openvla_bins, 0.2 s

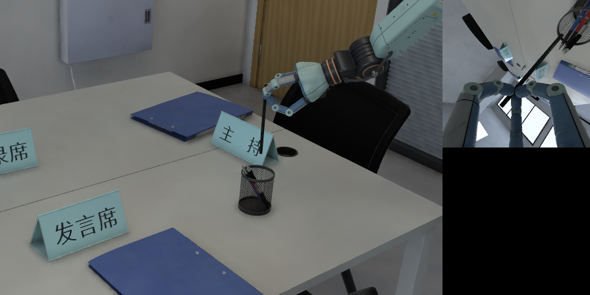R 102 -115 1702, -91 35 25, 4 64 -77, 4, tips 0 -12 133, 7 3 131, -9 5 133. Camera 888, 8 -90 -42

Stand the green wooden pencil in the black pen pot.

124 134 133 128 126 133 0 128 128 128 127 128 128 128 128 128
